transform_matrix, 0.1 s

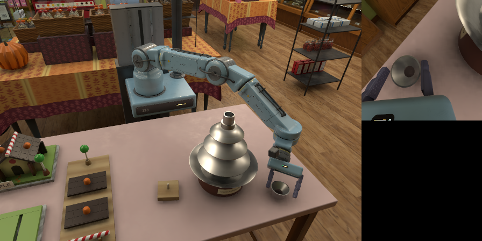R 764 265 32, 58 -58 -57, -71 -71 0, 71. Base. Camera 1188 -168 676, -78 23 -59, 29 96 0
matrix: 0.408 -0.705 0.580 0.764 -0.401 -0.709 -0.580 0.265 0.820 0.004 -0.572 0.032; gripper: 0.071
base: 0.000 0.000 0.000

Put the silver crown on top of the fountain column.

matrix: 0.408 -0.705 0.580 0.766 -0.401 -0.709 -0.580 0.266 0.820 0.004 -0.572 0.030; gripper: 0.031
